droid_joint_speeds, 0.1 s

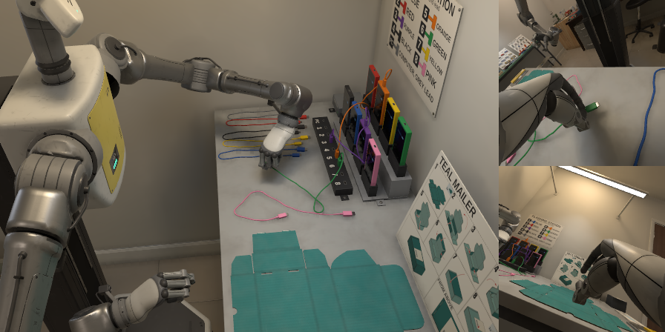R joints -14 68 -70 120 -111 -75 145, 279 -237 98, 84 31 -45, 47 -2 88, 9, tips 17 33 122, 18 68 124, 7 47 81, -11 44 71. L joints 37 45 -37 101 96 -97 -78, 516 225 43, -3 4 -100, 64 77 1, 0, tips 19 -44 121, 20 -58 122, 7 -48 68, -11 -46 60. Torso joints 804. Base. Camera 399 -912 1025, 3 76 -65, 100 -8 -4

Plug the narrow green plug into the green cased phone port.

[0.00, 0.00, 0.00, 0.00, 0.00, 0.00, 0.00, 0.91, 0.000, 0.000, 0.000, 0.000, 0.000, 0.000, 0.000, 0.000, 0.000, 0.000, 0.000, 0.000, 0.00, 0.00, 0.00, 0.00, 0.00, 0.00, 0.00, 1.00, 0.009, -0.020, -0.015, 0.009, 0.022, -0.015, 0.000, 0.000, 0.000, 0.000, 0.000, 0.000, 0.000, 0.000, 0.000, 0.00]
